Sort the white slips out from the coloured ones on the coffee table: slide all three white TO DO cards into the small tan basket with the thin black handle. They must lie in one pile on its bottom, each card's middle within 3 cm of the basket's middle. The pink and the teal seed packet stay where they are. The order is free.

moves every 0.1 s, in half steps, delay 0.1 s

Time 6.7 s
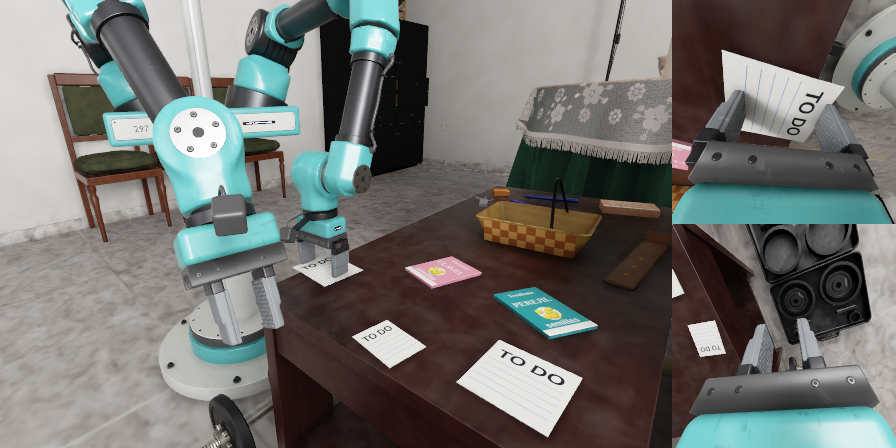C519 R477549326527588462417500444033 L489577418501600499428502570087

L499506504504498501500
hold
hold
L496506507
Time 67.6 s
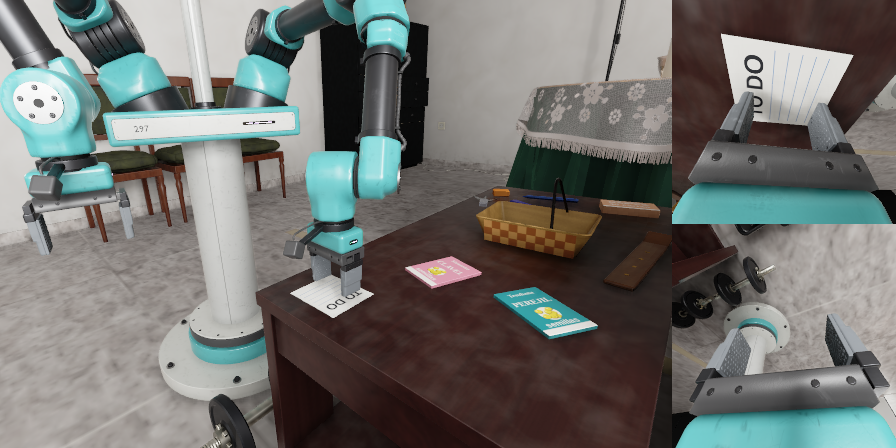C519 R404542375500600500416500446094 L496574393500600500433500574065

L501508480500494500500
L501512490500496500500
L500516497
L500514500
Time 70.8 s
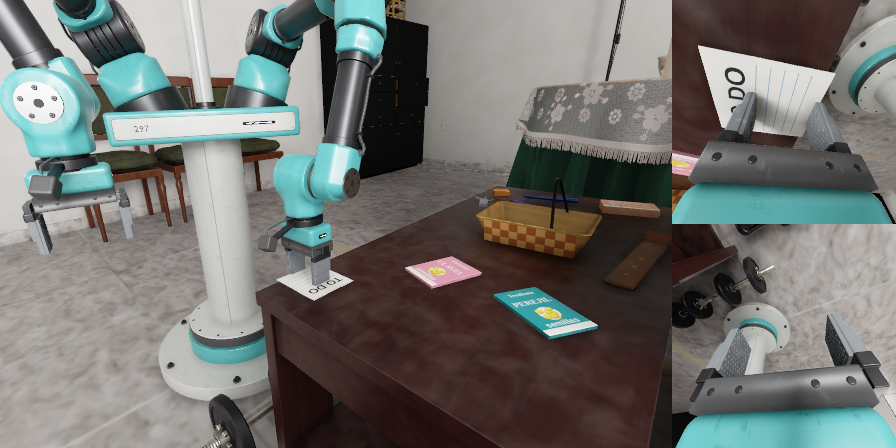C519 R404542375500600500416500446094 L482577409501600499430501571063

L484510518
L483510520
L483510522
L482510524
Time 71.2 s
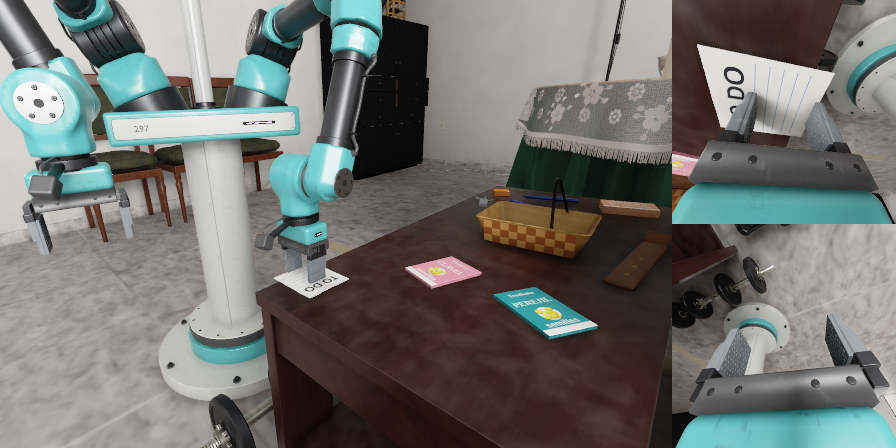C519 R404542375500600500416500446094 L480577411501600499430501571062

L482510521
L480510523
L483510520
L487510515
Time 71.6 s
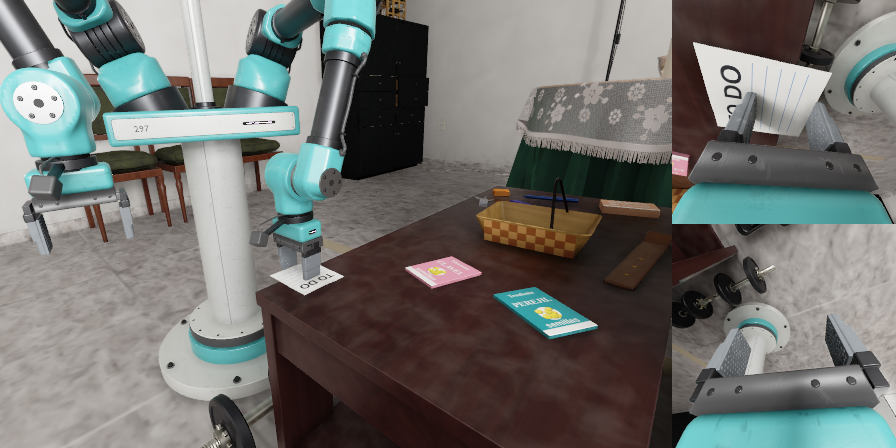C519 R404542375500600500416500446094 L477577415501600499430502571063

L491504511
L494498510
L498488506502502501500
L499478504497500497513
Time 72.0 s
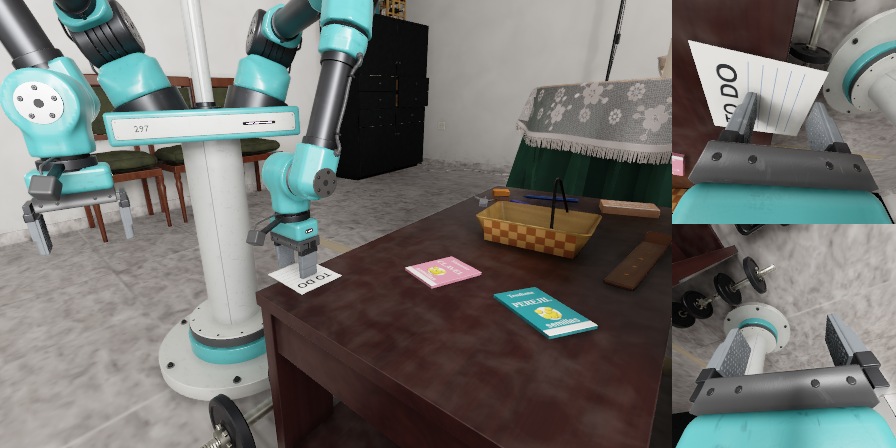C519 R404542375500600500416500446094 L476576416501600500430501571062

L497478503492500491500
L495484503487500484525
L493490502481500479500
L493494502479500479500
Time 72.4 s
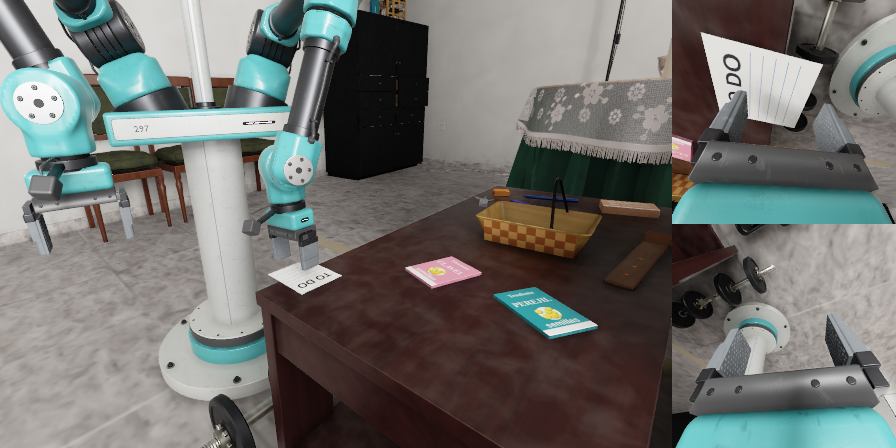C519 R404542375500600500416500446094 L475572417509599492430512571087

L493496502477500478505
L495496503475498473500
L492498503474498472500
L495498503474500472500
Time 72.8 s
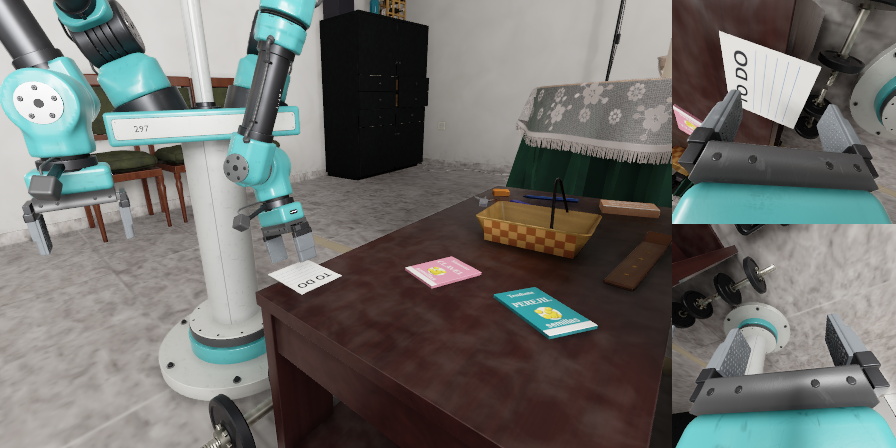C519 R404542375500600500416500446094 L474572417525594475434535566094

L493498505472500471500
L493498505471500472500
L495498506473500474500
L496498505474498472500
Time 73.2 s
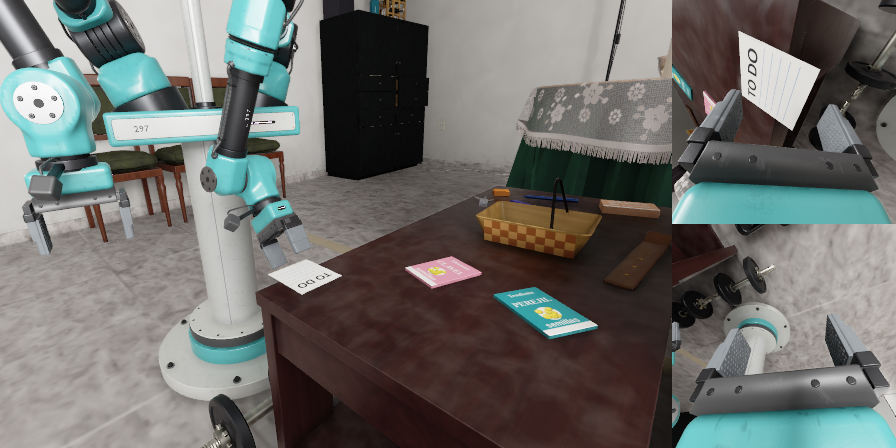C519 R404542375500600500416500446094 L472571418543580457443560556094

L496498505474498472500
L496498505474500472500
L497496503474502472500
L497496500474502472500
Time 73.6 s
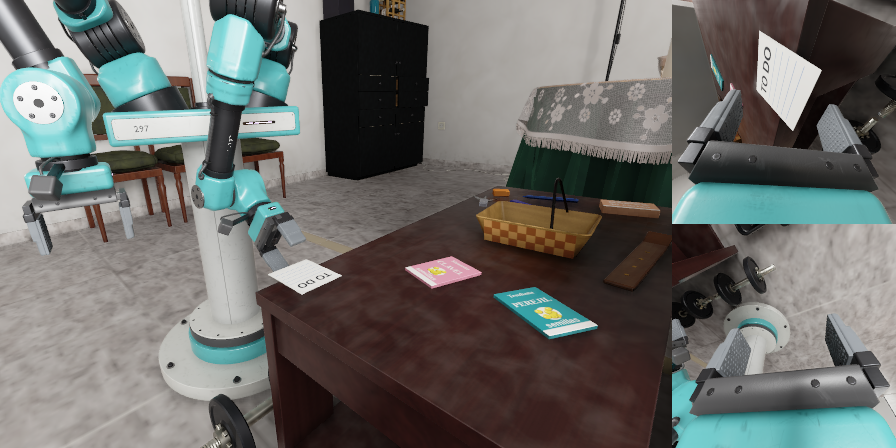C519 R404542375500600500416500446094 L472571419557560444457580542094

L497496500475502473500
L497496503476502476500
L499496502479502479500
L499498502485500484500
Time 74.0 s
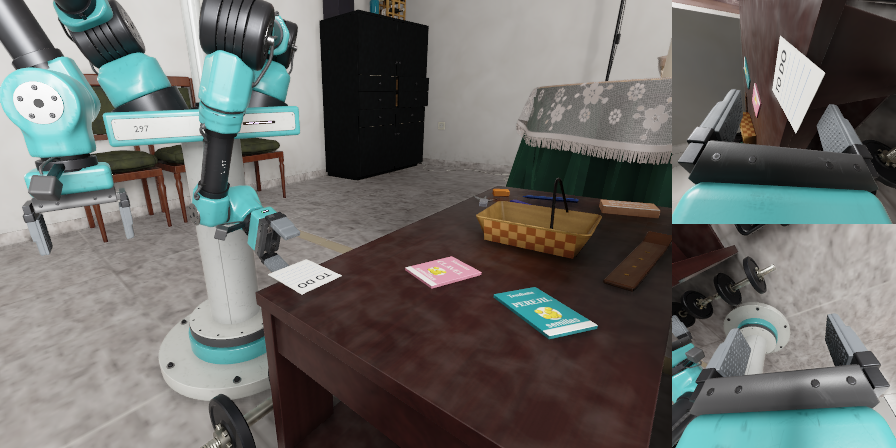C519 R404542375500600500416500446094 L471570420565537434474593526094

L499498502492500491500
hold
L500500500498500499500
hold
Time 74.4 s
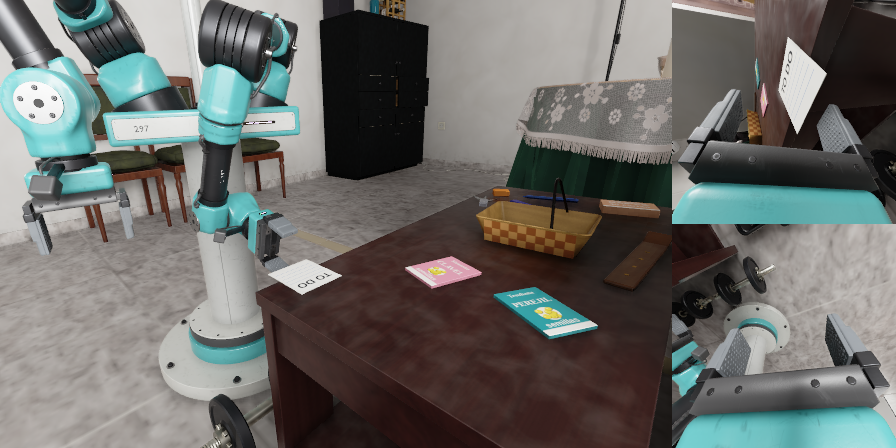C519 R404542375500600500416500446094 L471569420567529432480596521094

hold
L504500495
L508500491500502500500
L512498486
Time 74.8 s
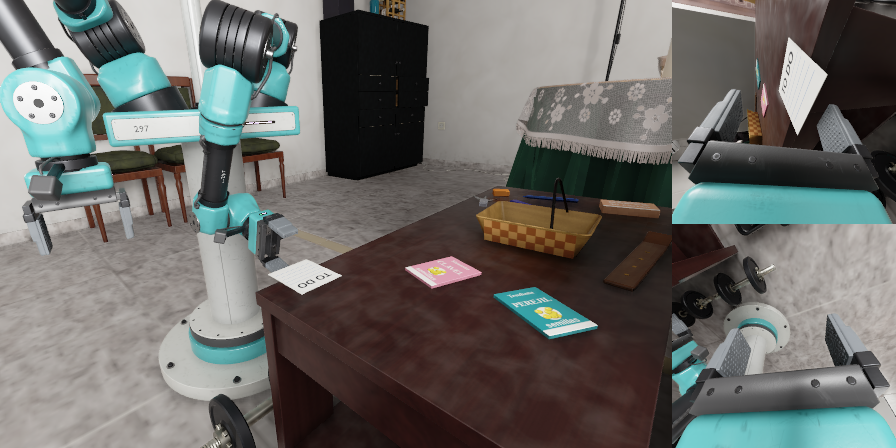C519 R404542375500600500416500446094 L471570419567529432480596521094

L514498483500504500500
L513500485
L509500489
hold
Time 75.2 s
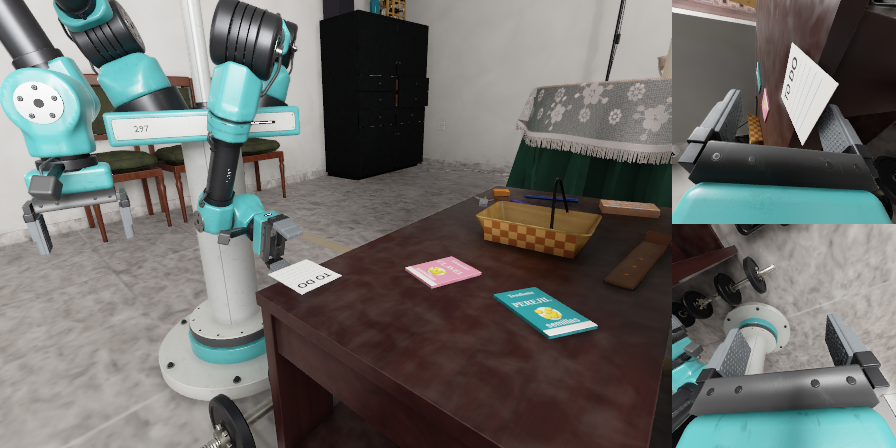C519 R404542375500600500416500446094 L474569416566529431480596521094

L501500498
L500502500502500501496
hold
hold
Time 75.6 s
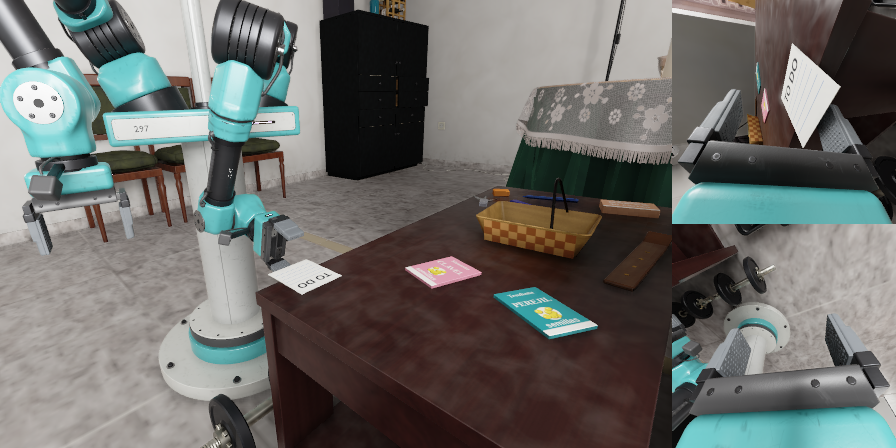C519 R404542375500600500416500446094 L474569416566529431480596522090

L500500500500500500496
hold
L500500500500500500496
hold
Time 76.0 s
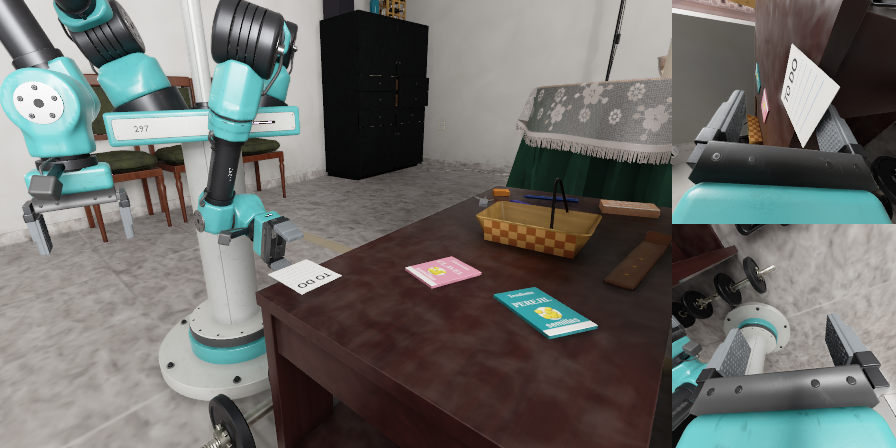C519 R404542375500600500416500446094 L474569416566530431480596522082

L500500500500500500496
hold
L500500500500500500496
hold
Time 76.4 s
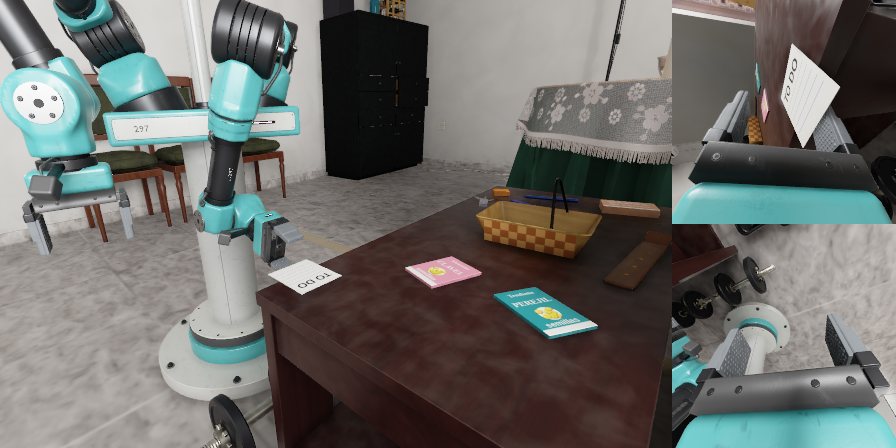C519 R404542375500600500416500446094 L474569416566530431480596522074

L500500500500500500496
hold
L500500500500500500496
hold
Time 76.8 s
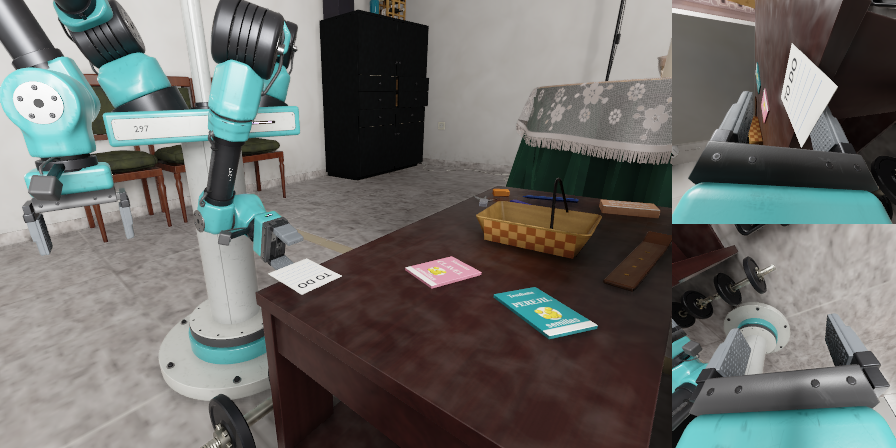C519 R404542375500600500416500446094 L474569416566530431480596522066

L500500500500500500496
hold
L500500500500500500496
hold
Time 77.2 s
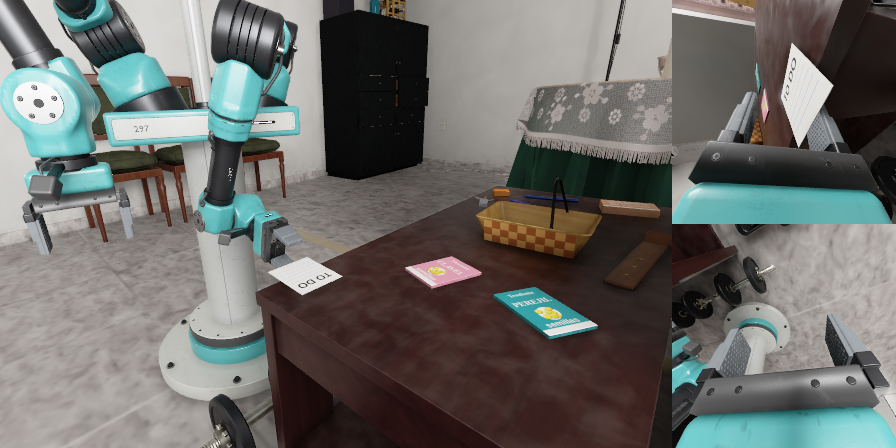C519 R404542375500600500416500446094 L474569416566530431480596522058

L500500500500500500496
hold
L500500500500500500496
hold
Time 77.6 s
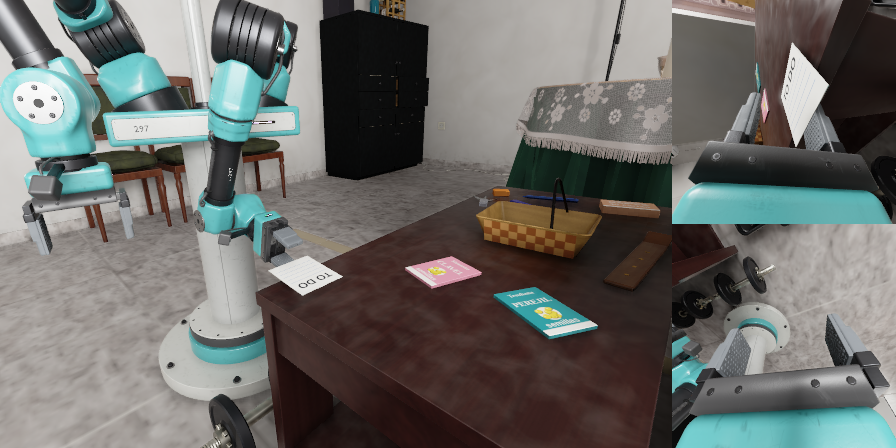C519 R404542375500600500416500446094 L474569416566530431480596522050

L500500500500500500496
hold
L500500500500500500496
hold
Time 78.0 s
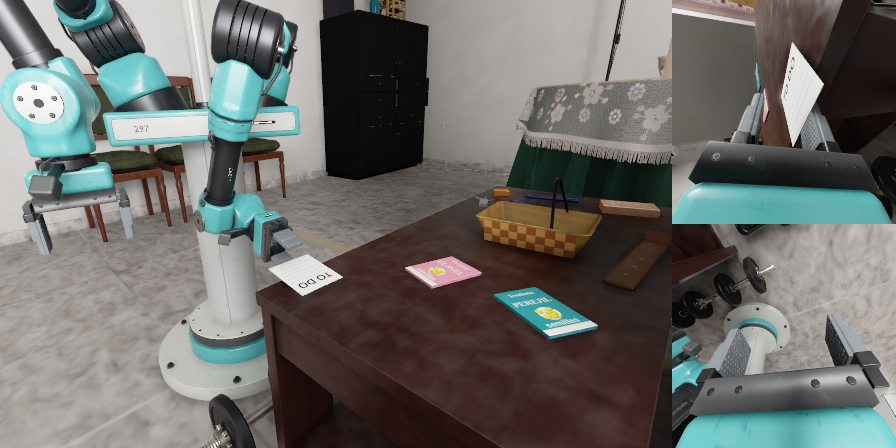C519 R404542375500600500416500446094 L474569416566530431480596522042

L500500500500500500496
hold
L500500500500500500496
hold
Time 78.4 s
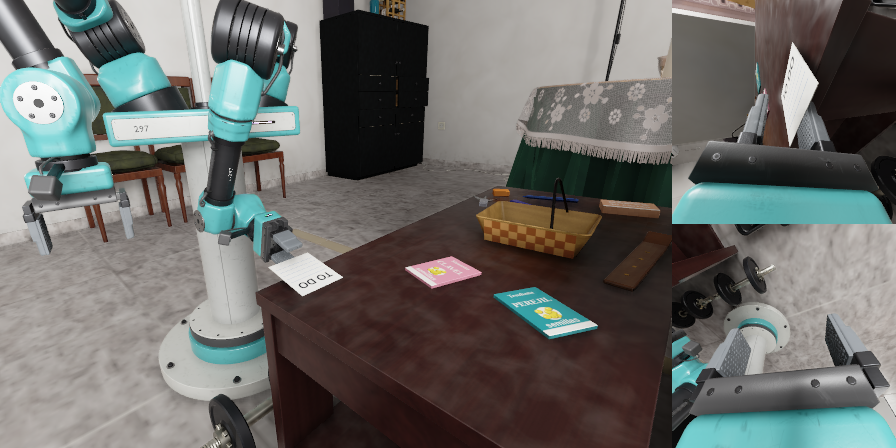C519 R404542375500600500416500446094 L474569416566530431480596522034

L500500500500500500496
hold
L500500500500500500496
hold
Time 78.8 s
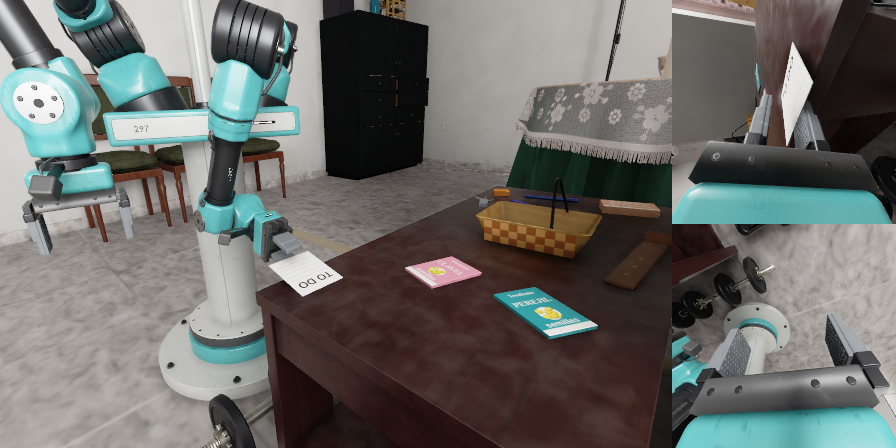C519 R404542375500600500416500446094 L474569416566530431480596522026

L500500500500500500496
hold
L500500500500500500496
hold
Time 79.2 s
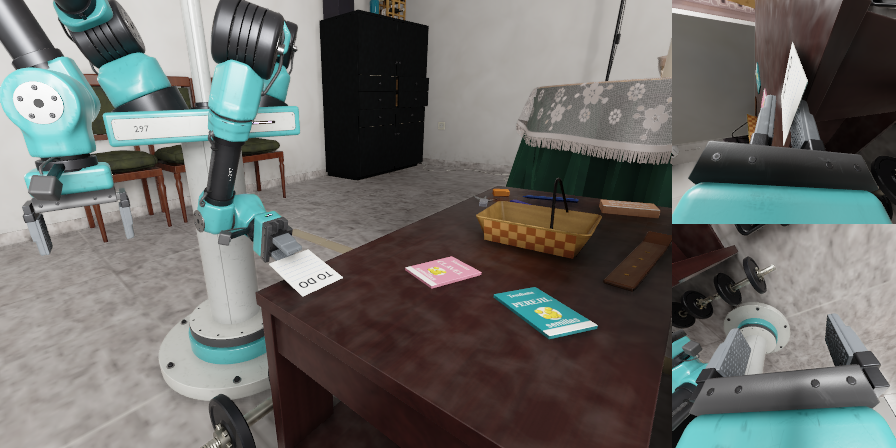C519 R404542375500600500416500446094 L474569416566530431480596522018

L500500500500500500496
hold
L500500500500500500496
hold
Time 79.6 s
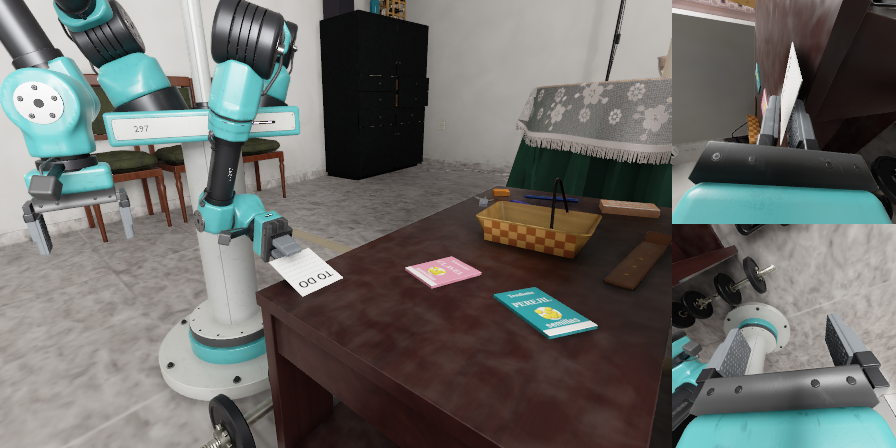C519 R404542375500600500416500446094 L474569416566530431480596522011

L500500500500500500497
hold
L500500500500500500497
hold
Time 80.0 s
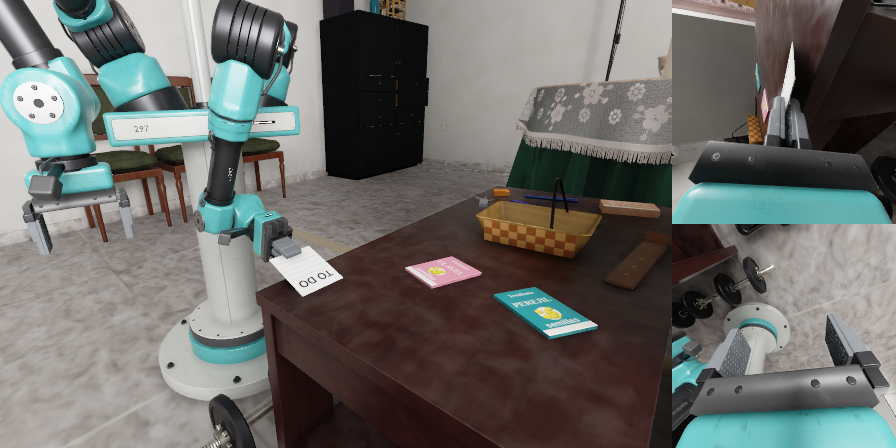C519 R404542375500600500416500446094 L474569416566530431480596522003

hold
L500498500
L503492503
L508486507500502500505
L518474513
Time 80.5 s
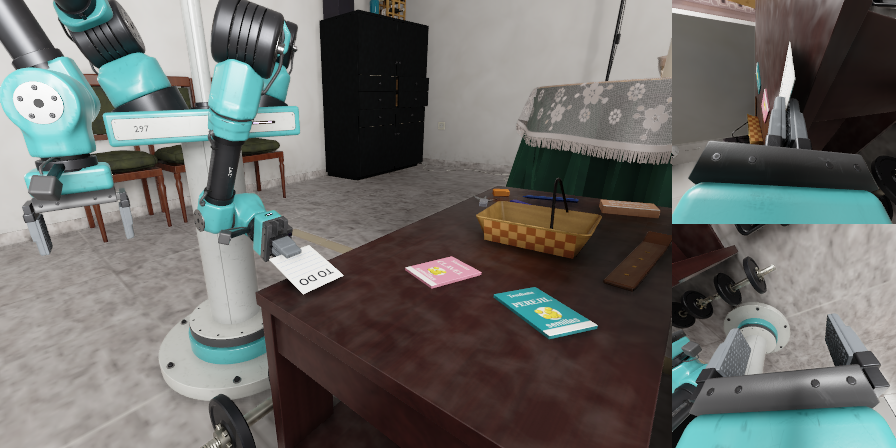C519 R404542375500600500416500446094 L475569416566530431480596522003

L528464516502500501500
L547458519503500505500
L562460520505498507500
L581462517508498507500
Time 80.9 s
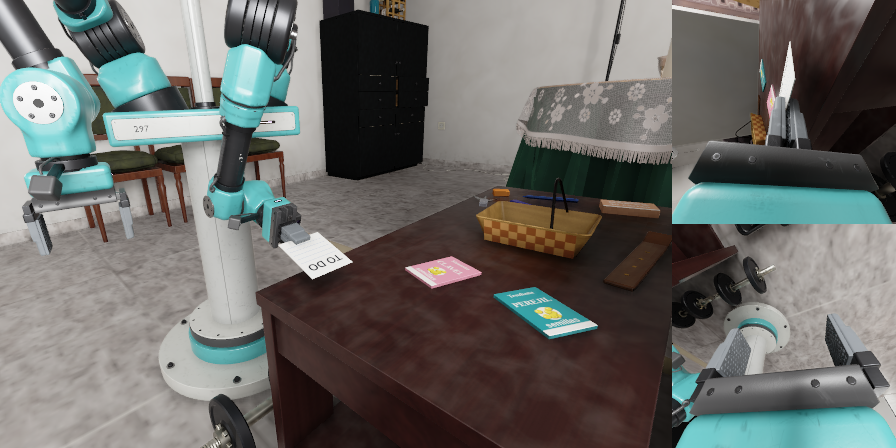C519 R404542375500600500416500446094 L481562419565532431478595523003

L595466513509498508500
L603470512509496511500
L603472512509496511500
L606472512512496510500
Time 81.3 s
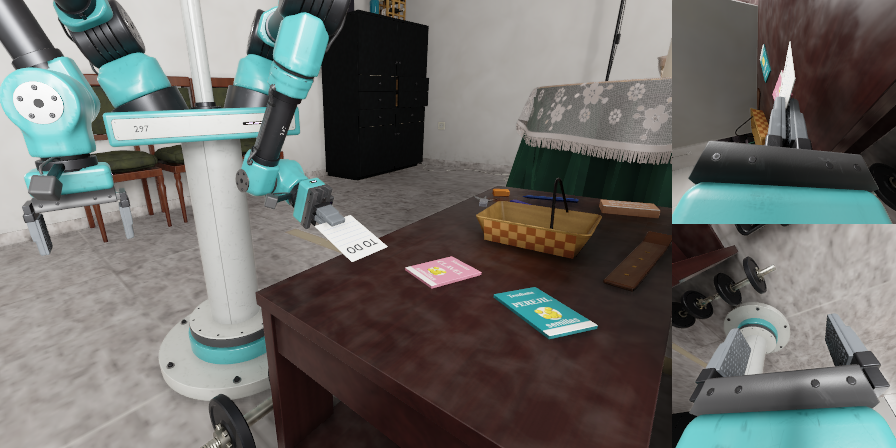C519 R404542375500600500416500446094 L500554422564540434472592528003

L606470512512498510500
L604470511509498511500
L603470512509496511500
L603470512509496511500
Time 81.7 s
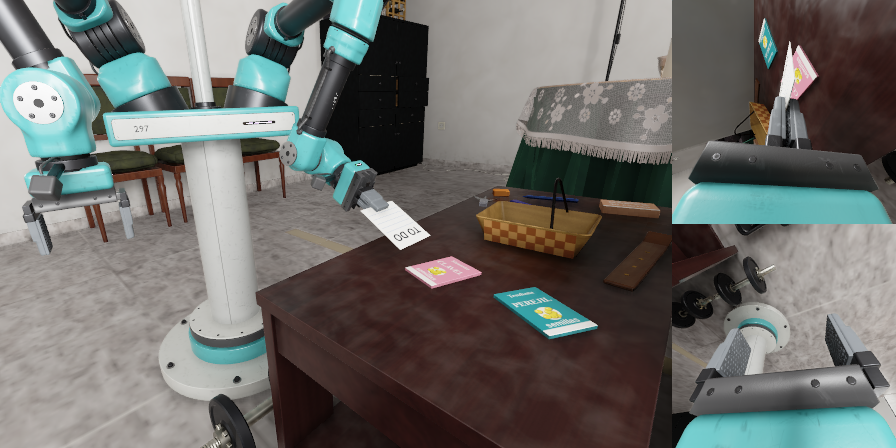C519 R404542375500600500416500446094 L526547425561551439464586536003

L606470512509496511500
L605472514509498511500
L603470512511498512500
L603470512512496510500
